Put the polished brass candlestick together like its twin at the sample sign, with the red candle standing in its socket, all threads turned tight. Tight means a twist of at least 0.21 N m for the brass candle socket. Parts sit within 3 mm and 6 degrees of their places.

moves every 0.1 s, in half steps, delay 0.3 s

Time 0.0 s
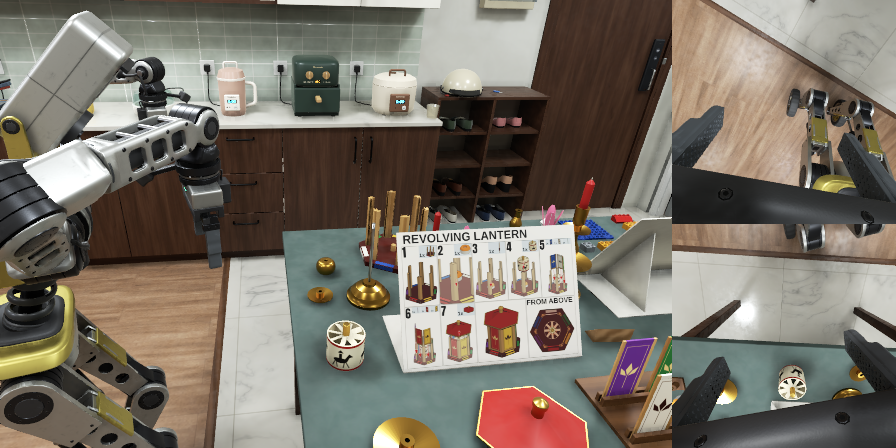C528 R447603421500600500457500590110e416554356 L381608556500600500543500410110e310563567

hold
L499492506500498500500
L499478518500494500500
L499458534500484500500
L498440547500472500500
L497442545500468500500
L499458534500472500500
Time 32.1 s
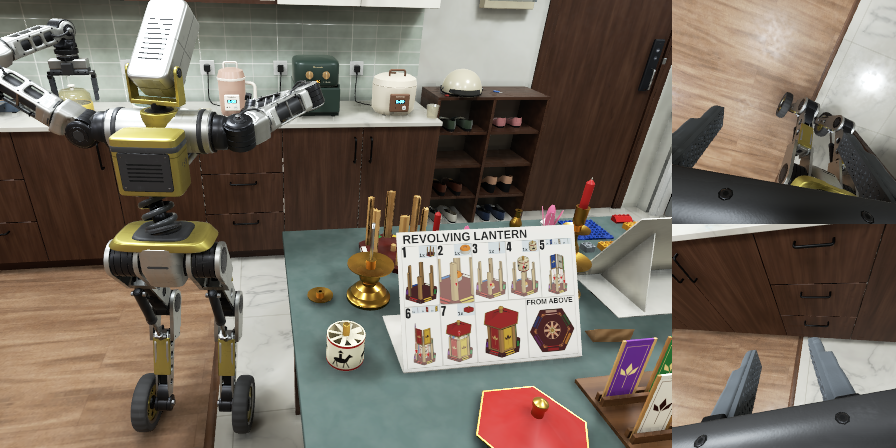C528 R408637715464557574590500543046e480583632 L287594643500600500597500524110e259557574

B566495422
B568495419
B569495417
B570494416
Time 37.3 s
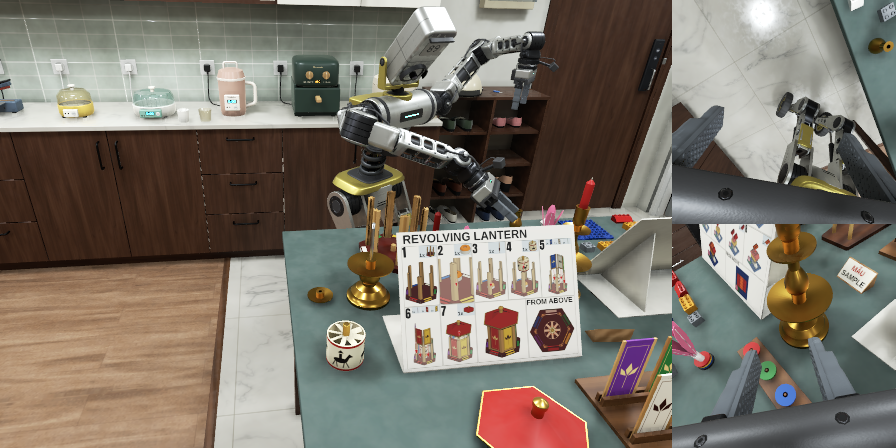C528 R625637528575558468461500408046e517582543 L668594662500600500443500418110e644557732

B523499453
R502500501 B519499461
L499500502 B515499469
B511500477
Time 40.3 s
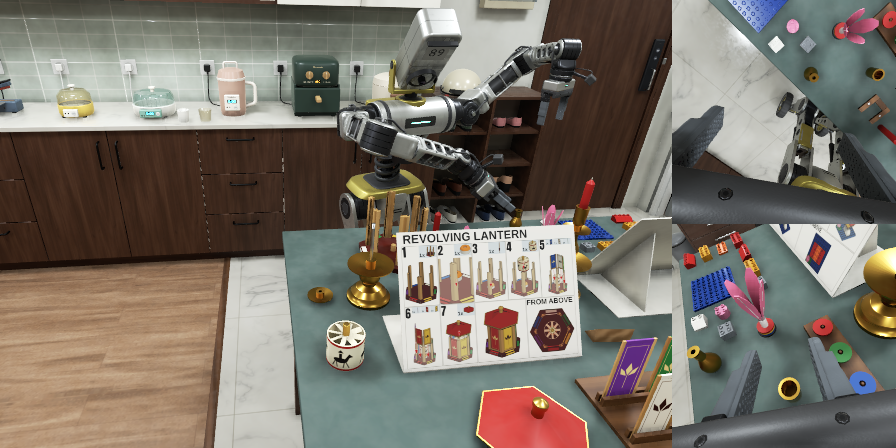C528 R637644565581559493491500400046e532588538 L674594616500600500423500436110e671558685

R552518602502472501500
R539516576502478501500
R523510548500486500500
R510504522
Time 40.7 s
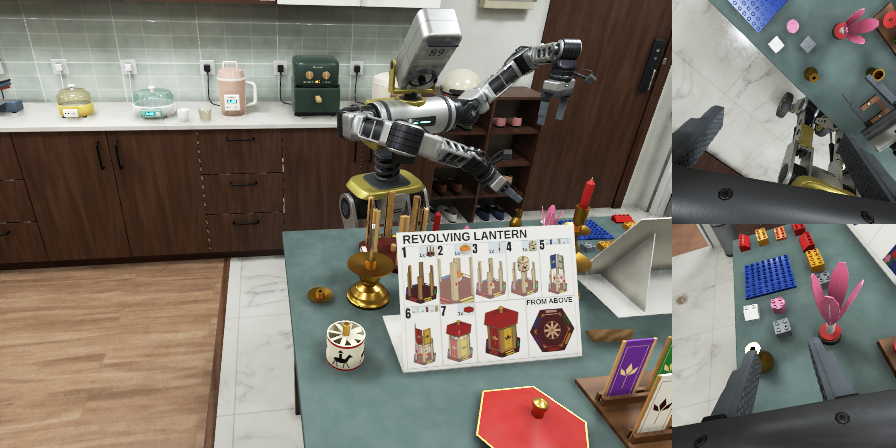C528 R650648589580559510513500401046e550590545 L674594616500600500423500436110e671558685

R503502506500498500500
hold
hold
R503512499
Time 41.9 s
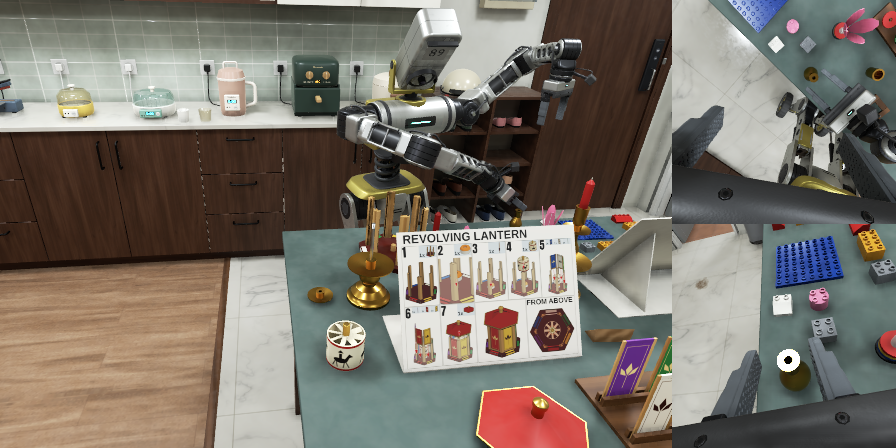C528 R661663602578559520525500403046e563602554 L674594616500600500423500436110e671558685

R500502500
hold
hold
R500500500500500500460
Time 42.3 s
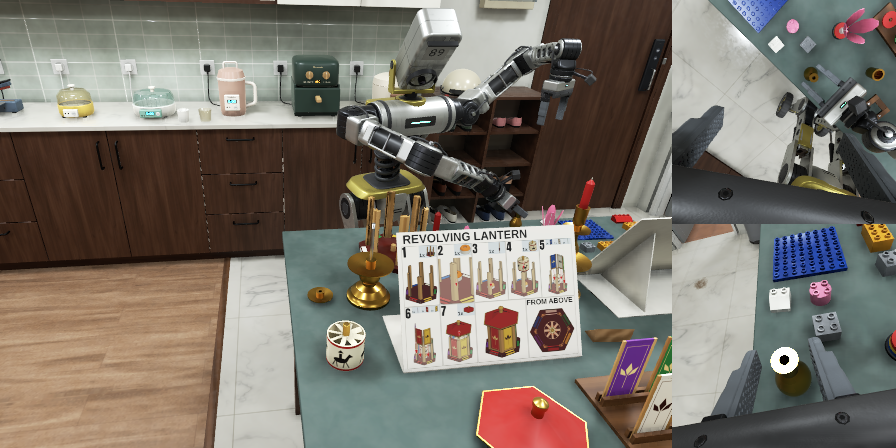C528 R663668602579558520525500403046e564607555 L674594616500600500423500436110e671558685

R500500500500500500460
R500500500500500500462
hold
hold
hold
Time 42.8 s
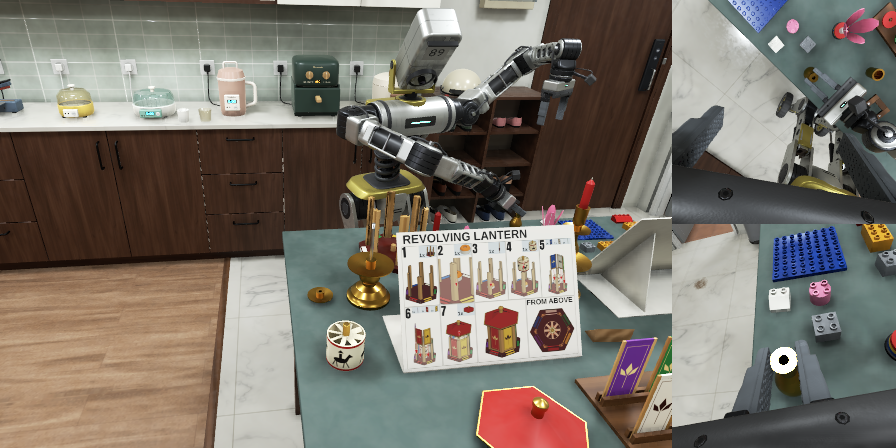C528 R663668602579558520525500403023e564607555 L674594616500600500423500436110e671558685

R500488500
R498472499
R499448495500502500500
R495430488500506500500
R487424471500512500500
R475428451500518500500
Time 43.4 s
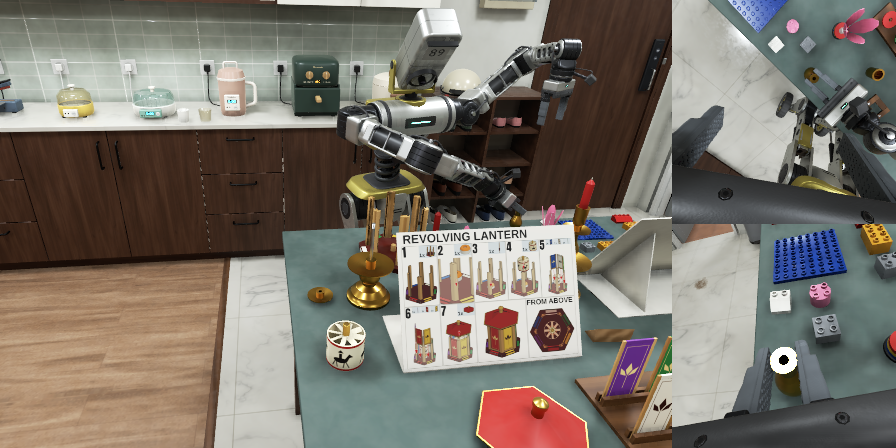C528 R663666602578559520525500403023e564604555 L674594616500600500423500436110e671558685

R465432426500524500500e447458464
R456436409500528500500
R449442401500532500500
R446446399500532500500
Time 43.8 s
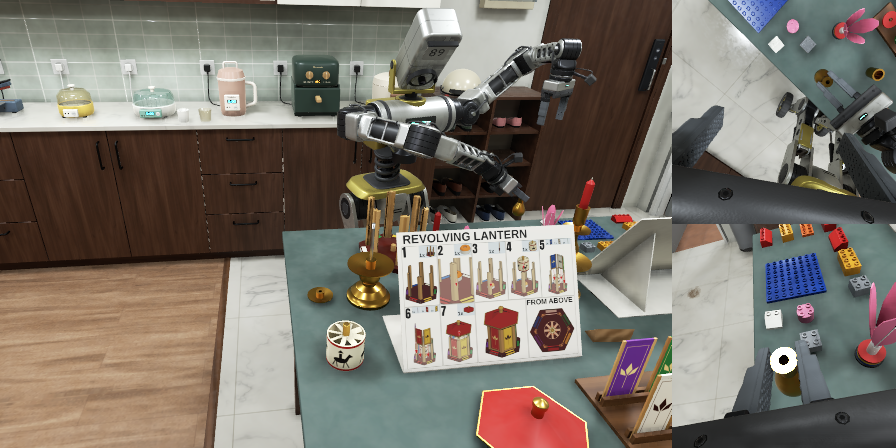C528 R660651596580559513516500401023e560592551 L674594616500600500423500436110e671558685

R441448403500534500500
R436448404498534499500
R429448407498534499500
R424446412500536500500
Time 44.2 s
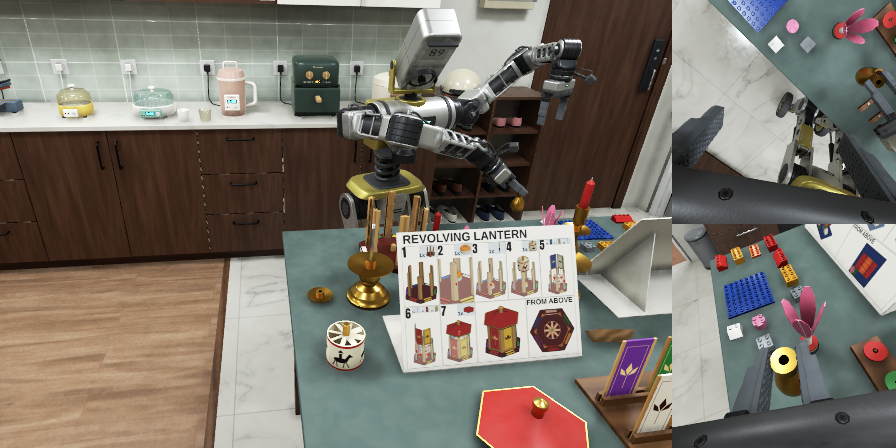C528 R649638576580559495494500400023e545583544 L674594616500600500423500436110e671558685

R420446416500536500500
R415446420500536500500
R411446422500538500500
R409446426500538500500
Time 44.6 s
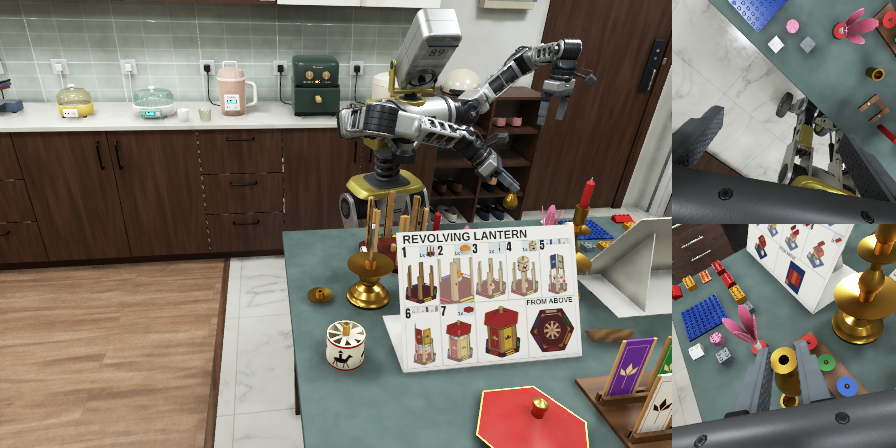C528 R634627556577559475469500405023e528575541 L674594615500600500423500436110e671558685

R407448429500538500500
R403450432500538500500
R399450434500538500500
R396452437500540500500
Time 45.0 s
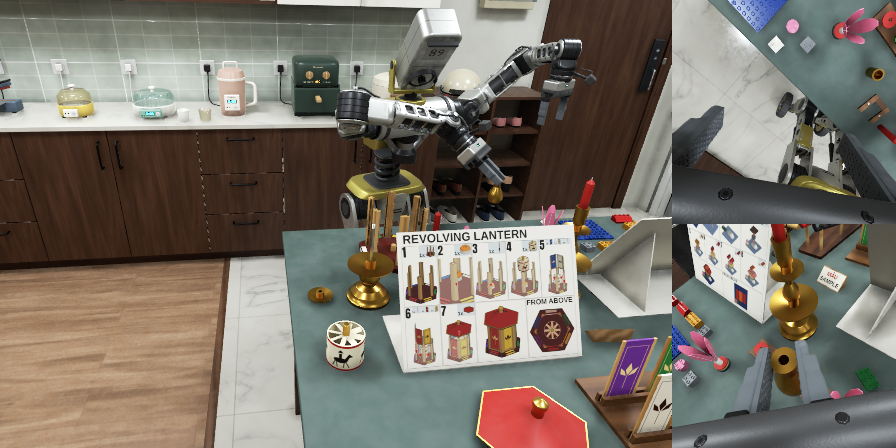C528 R615615540567559455445500417023e511569542 L674594616500600500423500436110e671558685

R393456442500542500500
R388460446499542502500e432494530
R382464452499542502500e432498532
R378470459500544500500e435508532
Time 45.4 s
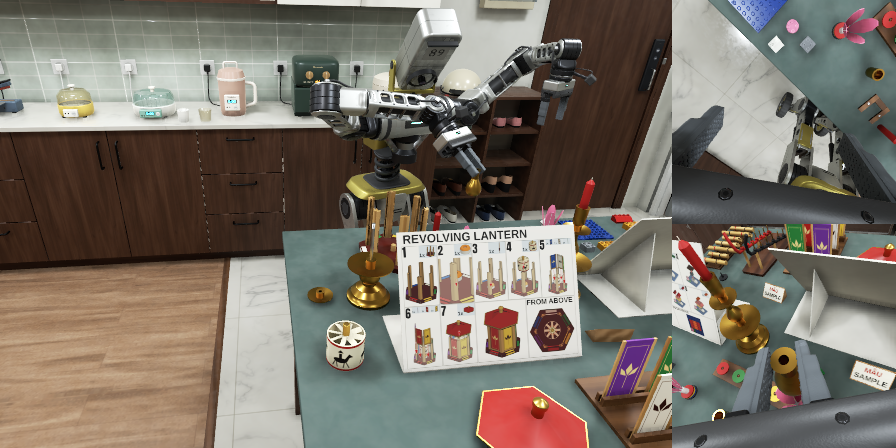C528 R593605527553559439424501435023e494566546 L674594616500600500423500436110e671558685

R376480467500544500500e439516529
R376488471500544500500e442522528
R379500473500544500500e447526527
R391508473499540502500
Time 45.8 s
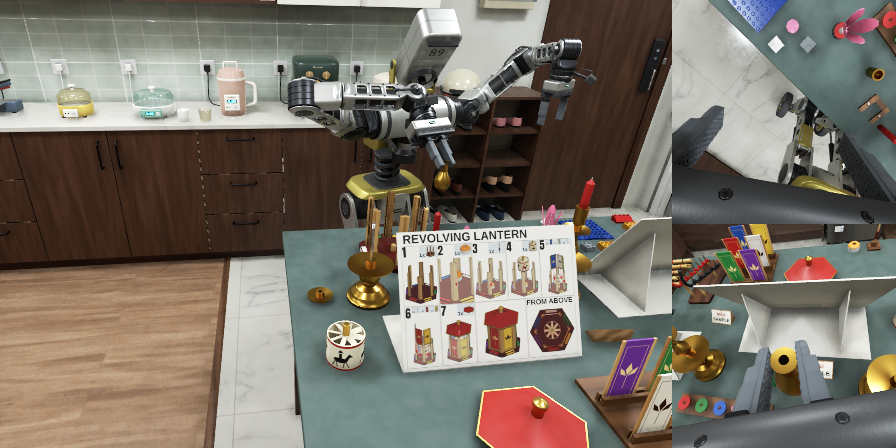C528 R568597517531559425408501462023e479567553 L674594616500600500423500436110e671558685

R418512478501530503500
R450510482502518501500
R477506489500510500500
R493502496
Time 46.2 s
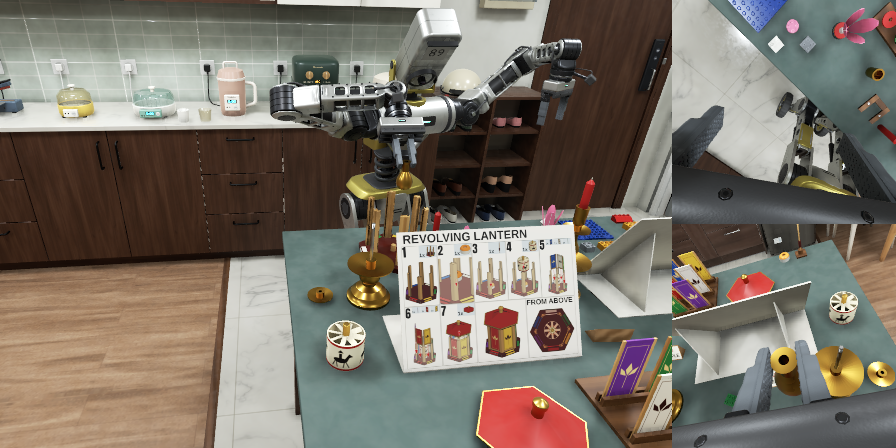C528 R543596512507559419400501491023e467572559 L674594616500600500423500436110e671558685

hold
hold
R492506493500502500500
R481512484500506500500
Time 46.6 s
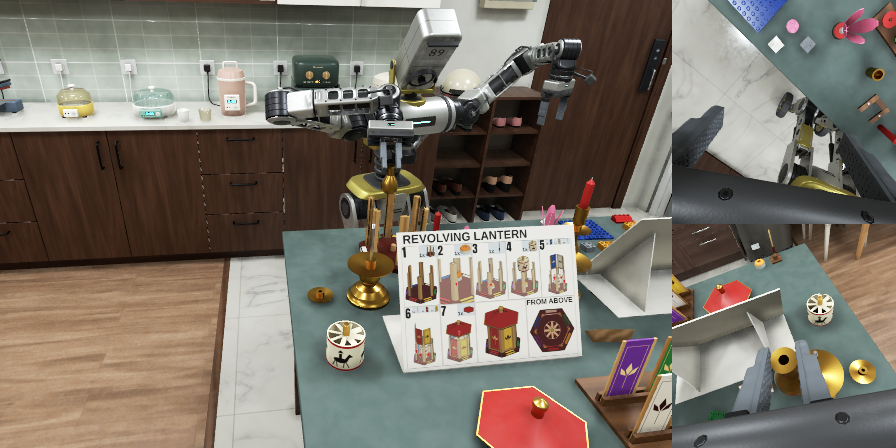C528 R536598509500559419400500500023e465575560 L674594616500600500423500436110e671558685

R471524471500512500500
R464534463500514500500
R467538457502514501500
R475536460502512501500
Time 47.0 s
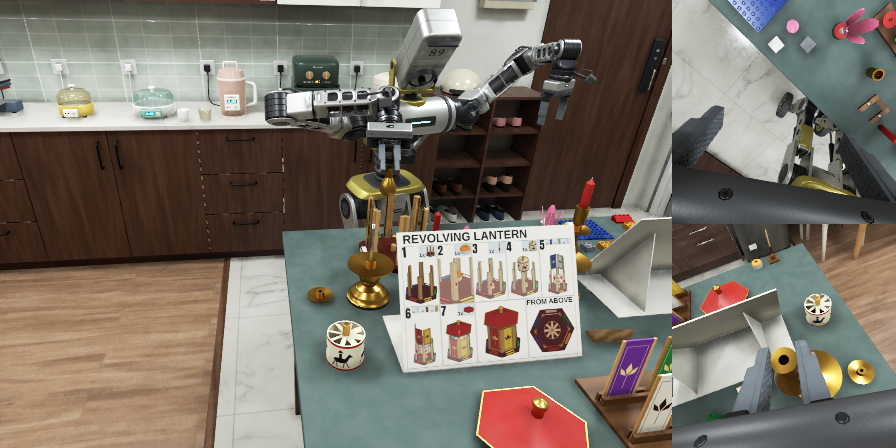C528 R534599508498559419400500502023e464576560 L674594616500600500423500436110e671558685

R484532468500508500500
R492526474
R496522484500502500500
R498518492
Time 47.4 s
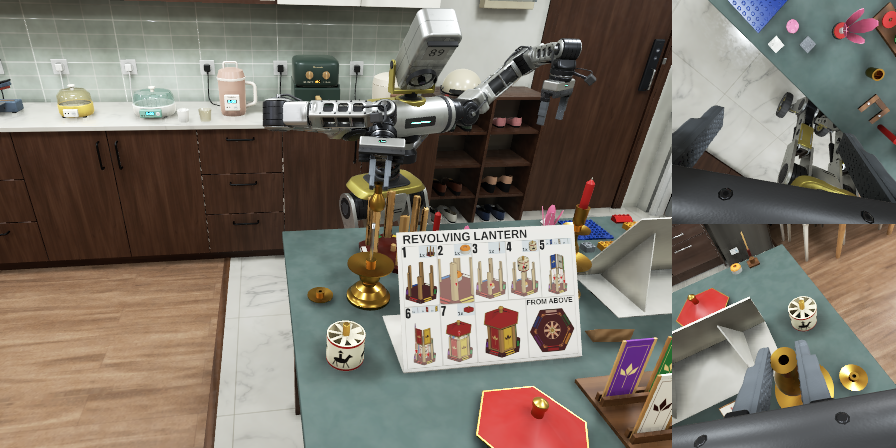C528 R528607499490560421401500512023e463580559 L674594616500600500423500436110e671558685

R499514497
R500514500
R501512503
R500506500
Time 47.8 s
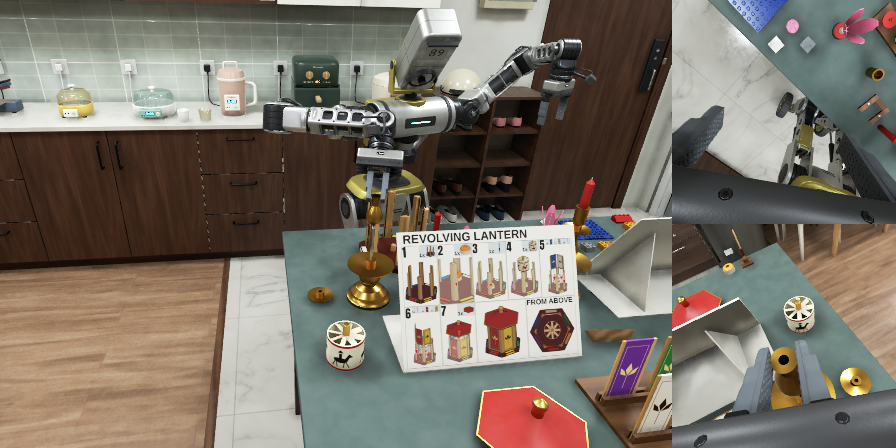C528 R526612495489560421401500514023e463582559 L674594615500600500423500436110e671558685

R500502500
hold
hold
hold
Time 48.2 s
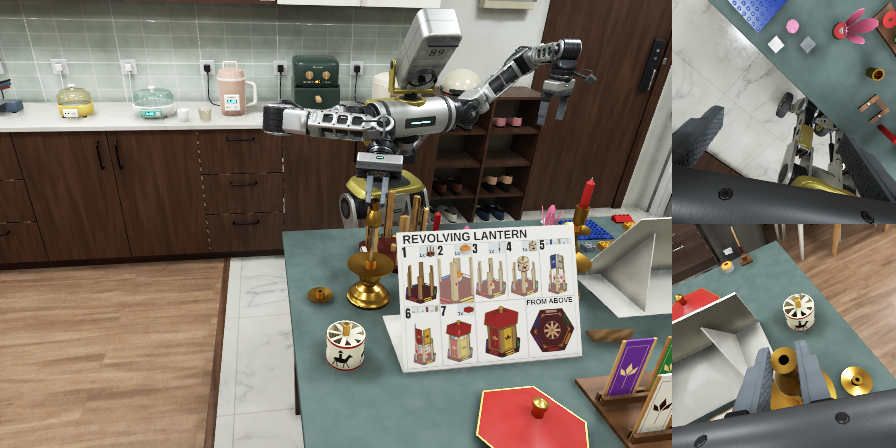C528 R526615495489560421401500514023e463583559 L674594616500600500423500436110e671558685

R500510500e502494501
R500524500
R501544503
R501564503
R500574500
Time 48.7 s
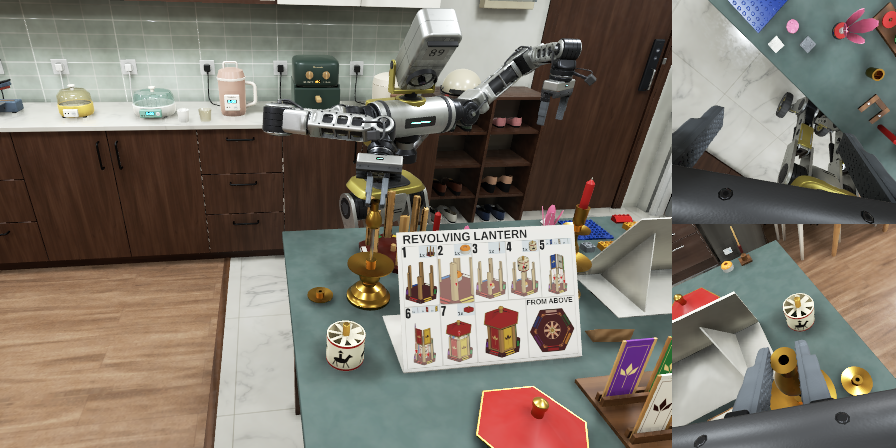C528 R526616495489560421401500514023e463583559 L674594616500600500423500436110e671558685

R500572500
R499560502e505524491
R499544502e507520492
R500526500e499512497
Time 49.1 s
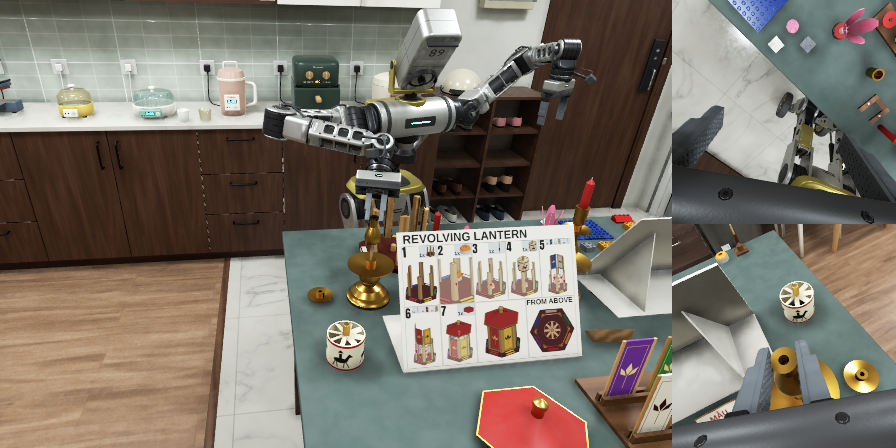C528 R526628495489560421401500514022e464586557 L674594616500600500423500436110e671558685

R500512500
hold
hold
R499502502500500500523
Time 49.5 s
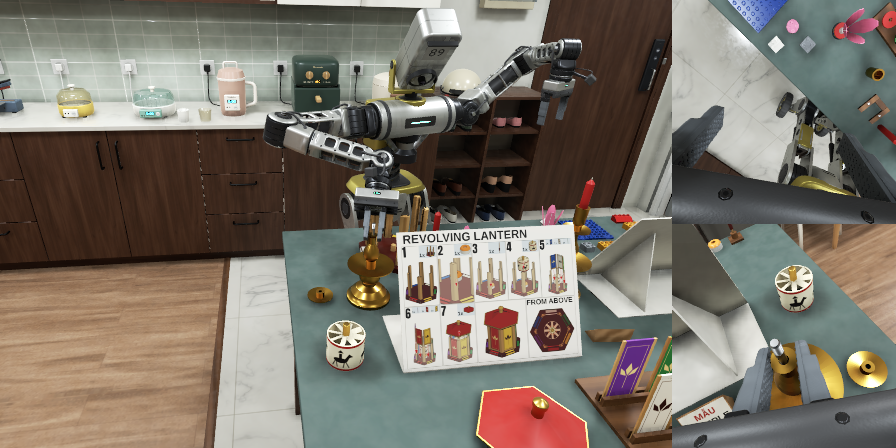C528 R526639495489560421401500514022e464590556 L674594615500600500423500436110e671558685

hold
hold
hold
hold
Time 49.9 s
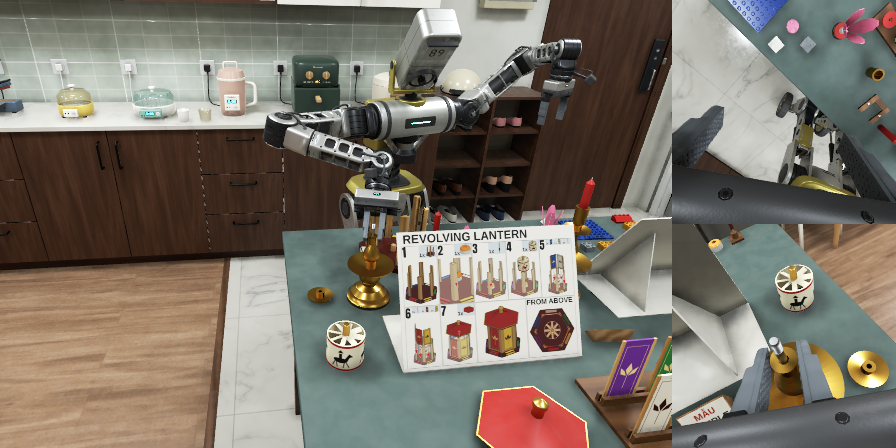C528 R526639495489560421401500514040e464590556 L674594616500600500423500436110e671558685

hold
R501494505
R503488515503500499500
R504478533507502500500
R505470547515504497500
R501470554525506496500
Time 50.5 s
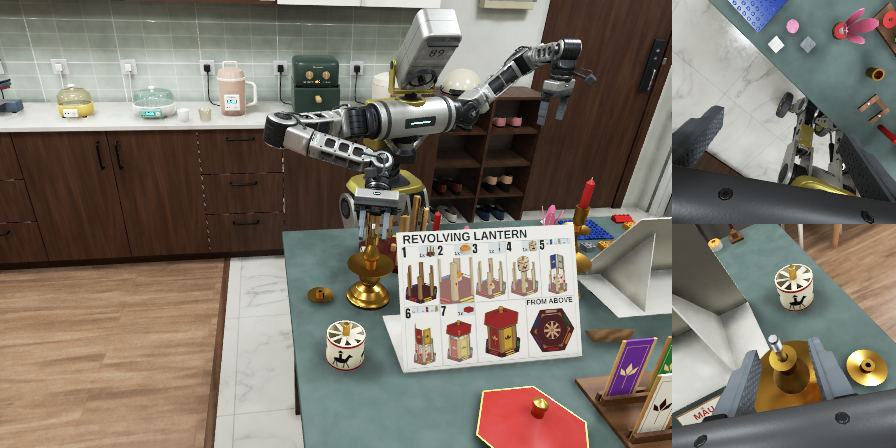C528 R526638496489560421401500514045e464590556 L674594616500600500423500436110e671558685

R492478553536508493500
R478498541547512491500
R463514524553518489500
R445530507555524486500
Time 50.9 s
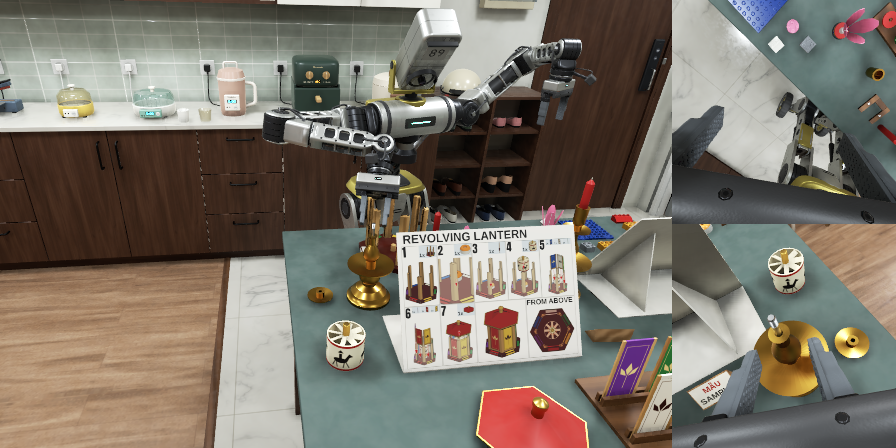C528 R527633506488571430402500517045e463588557 L674594616500600500423500436110e671558685

R433540491554528483500
R426548475545534482500
R424554463537540485500
R430564457529544487500e502506497
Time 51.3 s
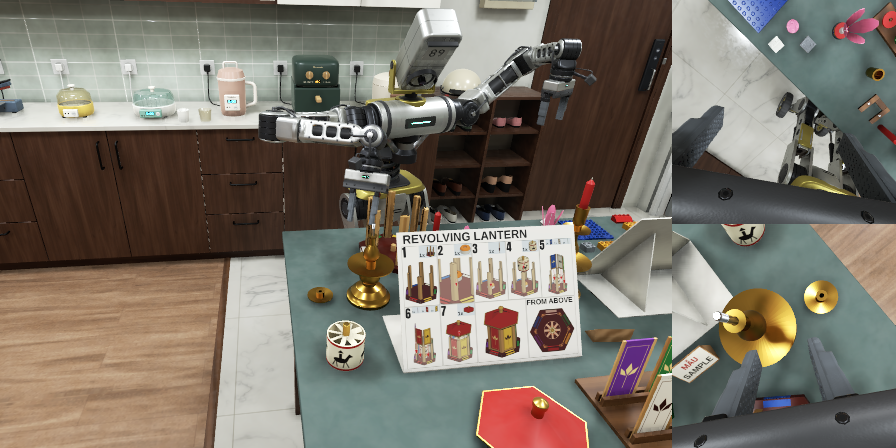C528 R517637510489593464405501532045e459589561 L674594616500600500423500436110e671558685

R438574455521546487500e508504491
R451578457513548489500e514506485
R462578466510546492500
R476560477506536494500
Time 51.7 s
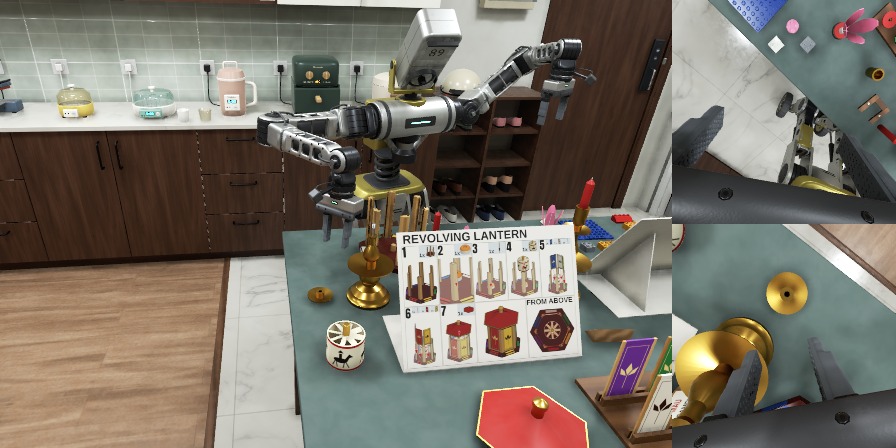C528 R502649502494600492419500558045e458592562 L674594616500600500423500436110e671558685

R486540487502524497500
R495518493
hold
R500500500500500500500
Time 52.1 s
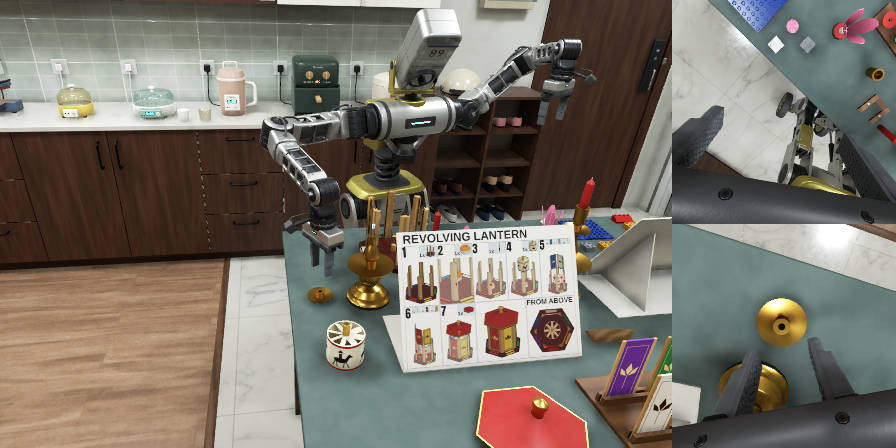C528 R495664496500600500440499580045e461593558 L674594615500600500423500436110e671558685

hold
R500502500500500500496
R500510500
R500522500
R500542500
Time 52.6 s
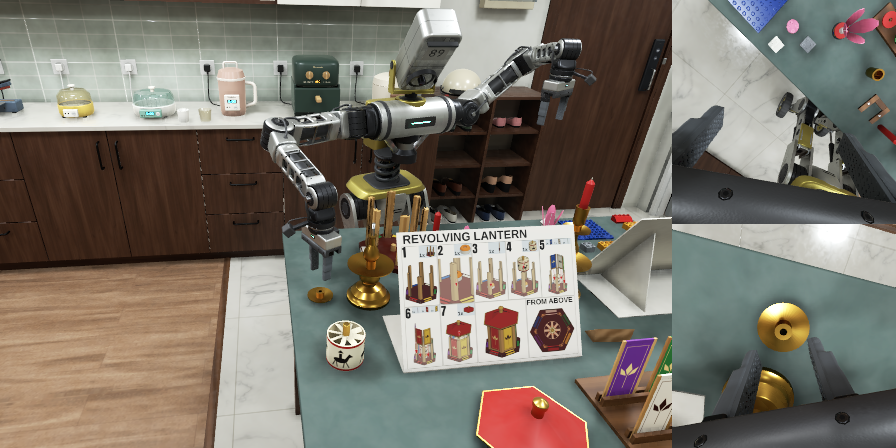C528 R495665496500600500442500582045e462594558 L674594616500600500423500436110e671558685

R500558500
R500560500
R500550500
R502532501
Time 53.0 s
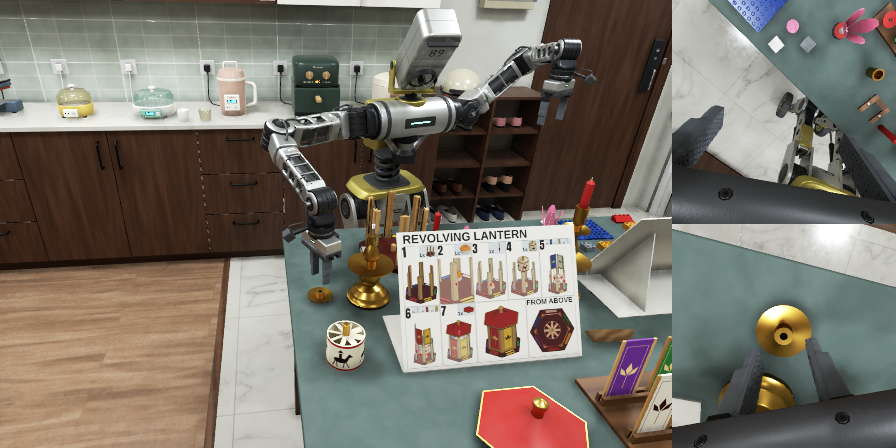C528 R495670495500600500442500581041e463595557 L674594616500600500423500436110e671558685

R500516500
R500506500
hold
hold
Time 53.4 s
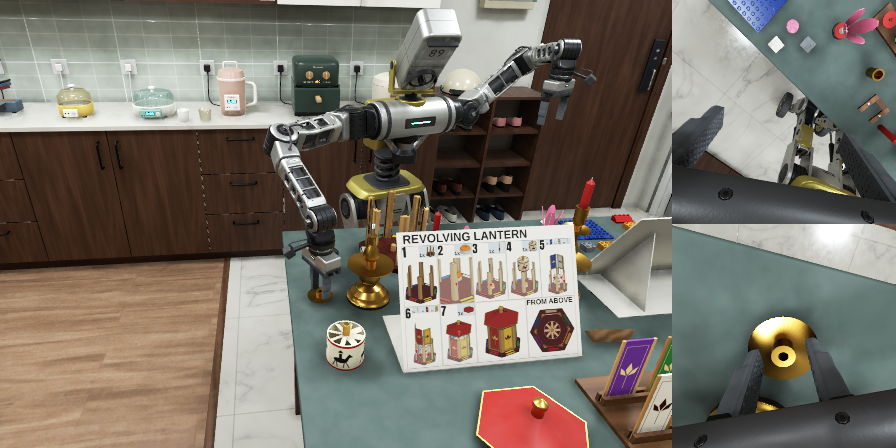C528 R495681496500600500442500581041e465598555 L674594616500600500423500436110e671558685

R500500500500500500460
R500500500500500500460
R500500500500500500460
hold
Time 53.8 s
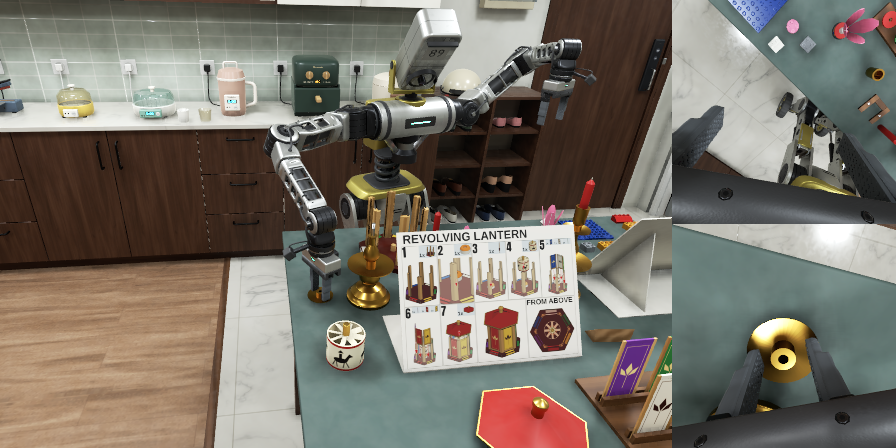C528 R495682496500600500442500581041e465598555 L674594616500600500423500436110e671558685

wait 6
R500486500
R500470500500502500500e493488508
R501440498e491476511
R503412499500502500500
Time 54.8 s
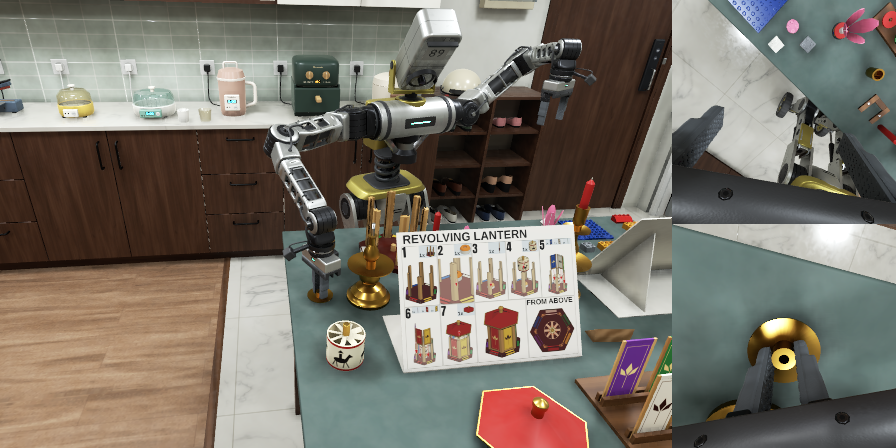C528 R495682496500600500442500581021e465598555 L674594616500600500423500436110e671558685

R510392494500506500500
R518386490500508500500
R533388482500512500500
R551394481502514501500
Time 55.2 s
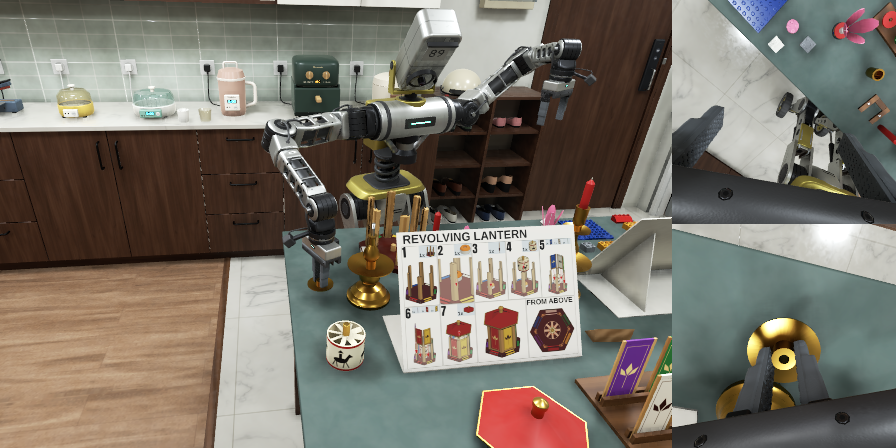C528 R495670495500600500443500582021e463594557 L674594616500600500423500436110e671558685

R565400485502516501500
R572404491500516500500e546454473
R575408502500516500500
R574414516500516500500
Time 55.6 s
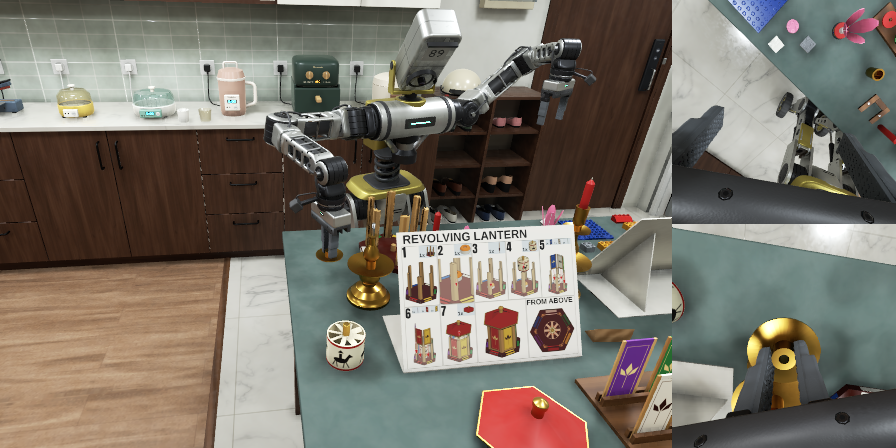C528 R502646492500600500450500587021e466589555 L674594616500600500423500436110e671558685

R563430523500514500500
R550450525500510500500
R533472519501506498500
R519488511
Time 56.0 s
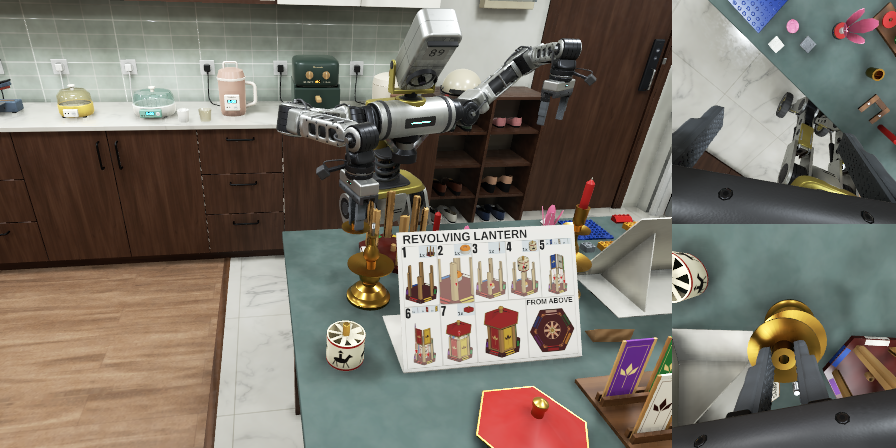C528 R517626493500600500461500592021e475580550 L674594616500600500423500436110e671558685

hold
R502500501
hold
hold
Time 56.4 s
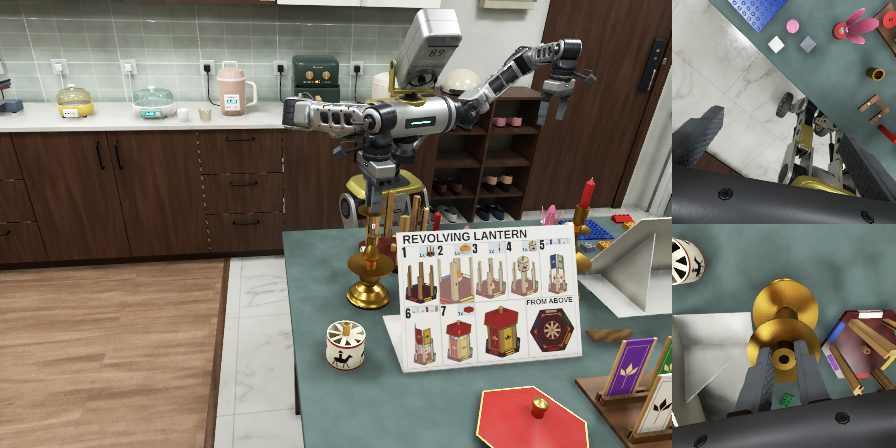C528 R525619497500600500466500594021e478576549 L674594616500600500423500436110e671558685

R502504501500502500500
R503510502
R502520504
R502526504500502500500
R502528504e494504503
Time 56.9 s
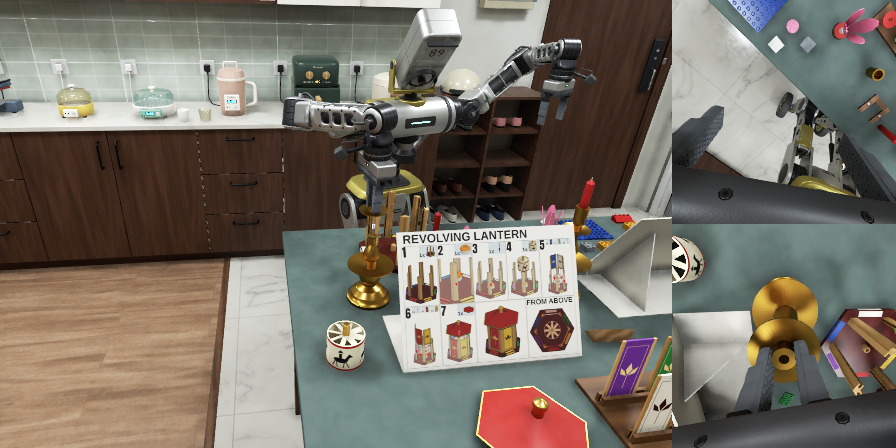C528 R526619497500600500466500594021e478577549 L674594616500600500423500436110e671558685

R502524501
R502518501
R500516500
R500512500
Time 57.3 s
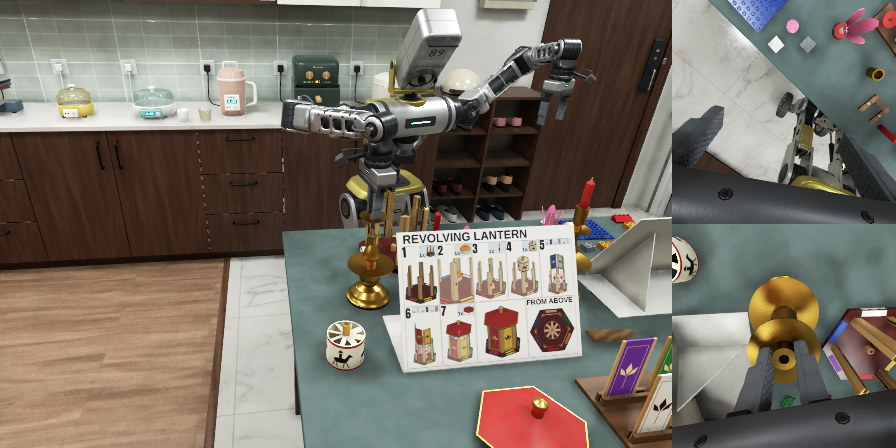C528 R526624498500600500468500595021e477578549 L674594616500600500423500436110e671558685

R500508500
R500504500
hold
hold
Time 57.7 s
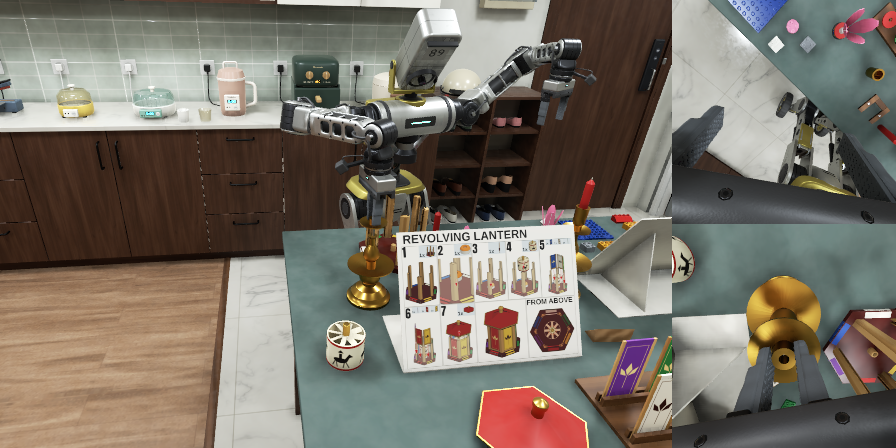C528 R526628498500600500468500595021e476579549 L674594616500600500423500436110e671558685

R500508500
R500518500
R500526500
R500528500
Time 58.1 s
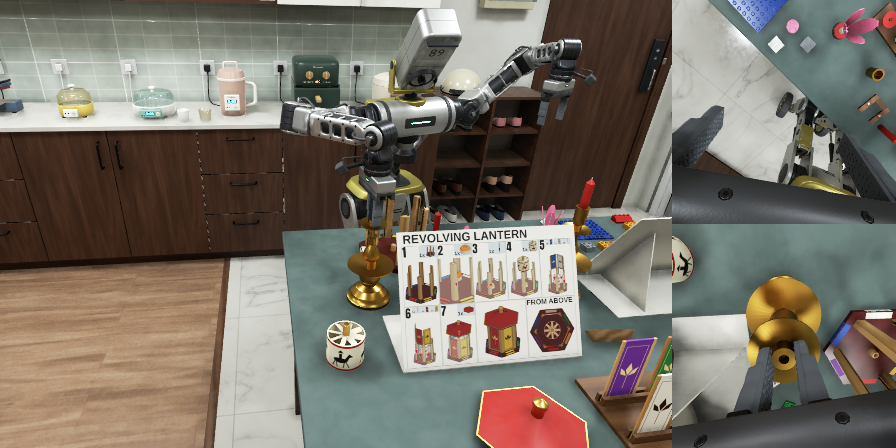C528 R526628498500600500468500595021e476579549 L674594616500600500423500436110e671558685

R500522500
R499512502
hold
hold
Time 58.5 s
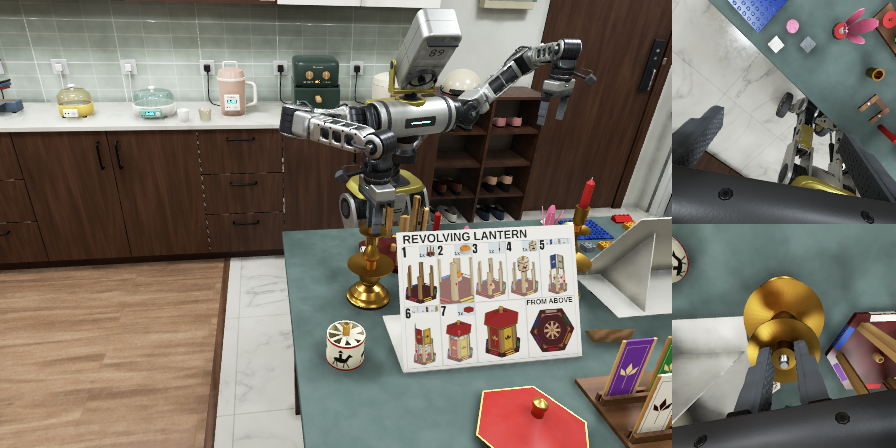C528 R527634497500600500467500595021e476581549 L674594616500600500423500436110e671558685

R500502500500500500500
hold
R500502500500500500521
hold
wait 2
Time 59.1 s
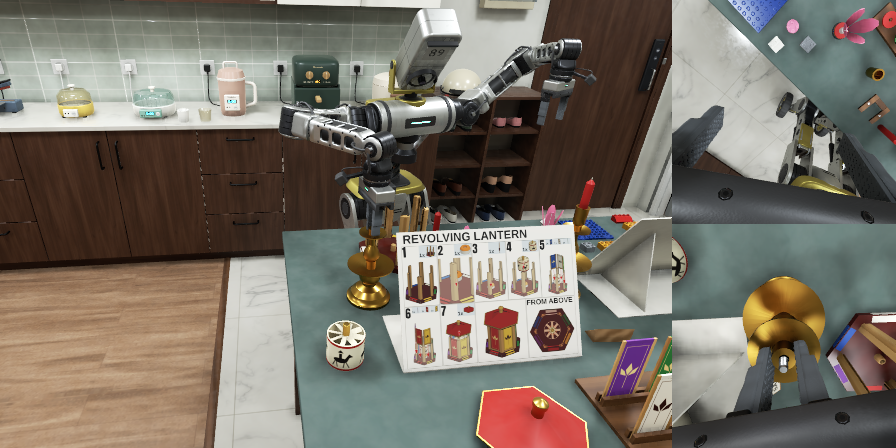C528 R527635498500600500467500595021e476582549 L674594616500600500423500436110e671558685

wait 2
R508500502
R521496508
R547488518
R570482527e532478489
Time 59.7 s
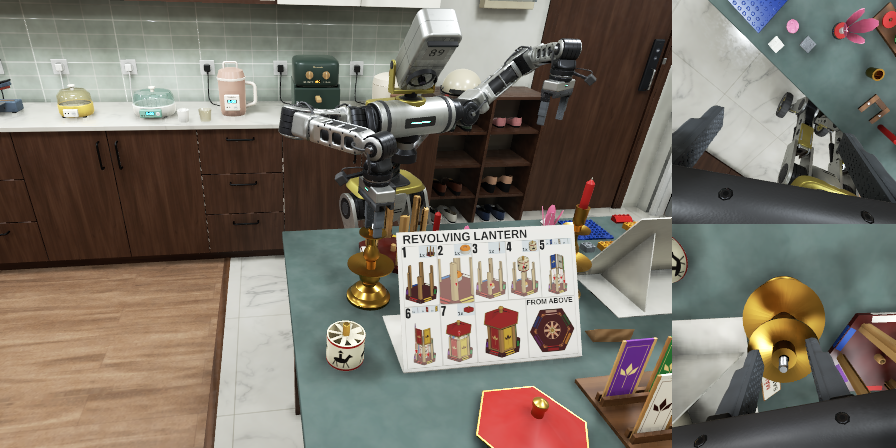C528 R527635498500600500468500595041e476582549 L674594616500600500423500436110e671558685

R591482539500498500500e547472483
R603486549500496500500e555476481
R607496558500494500500e559480482
R606502564500492500500e563484484
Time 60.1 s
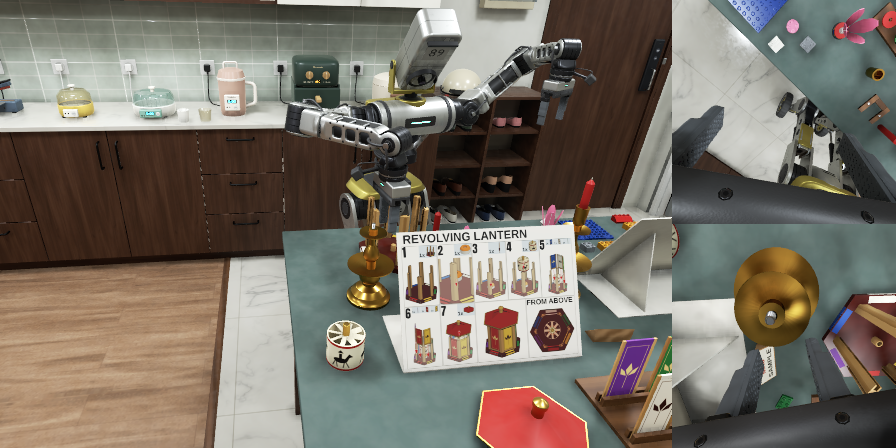C528 R538632502500600500467500595042e480579547 L674594616500600500423500436110e671558685

R604506568501492498500e567488484
R604508568501492498500e573486487
R604510568500492500500e580488489
R603514570500492500500e587492493
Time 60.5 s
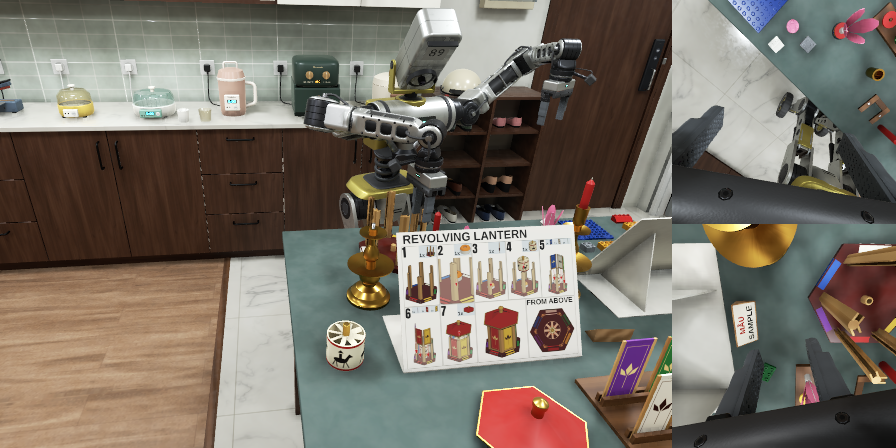C528 R561631515500600500463500593042e493575543 L674594616500600500423500436110e671558685

R603516570501492498500e589496499
R601518569501490498500e593500503
R601522569500490500500e597504508
R599528569500490500500e599510514
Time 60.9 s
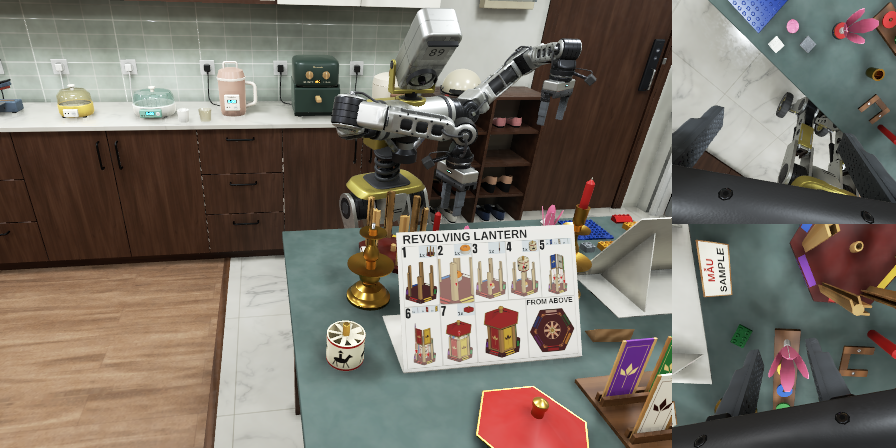C528 R583634529500600500457500590042e510572541 L674594616500600500423500436110e671558685

R595538567499488497500e596518519
R592548565501488498500e595528523
R588558563500486500500e594534530
R585566561498486499500
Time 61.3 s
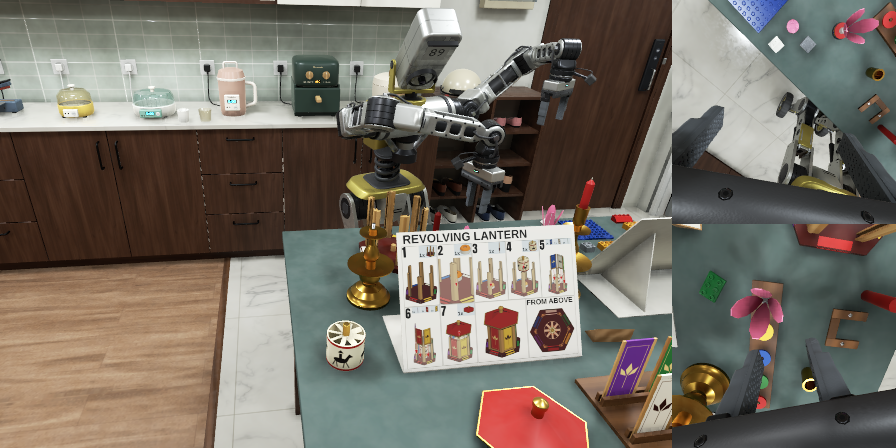C528 R605639544500600500451500587042e531573542 L674594616500600500423500436110e671558685

R581568556498486499500
R572564551501486498500
R554548539501488498500
R532532524498492499500
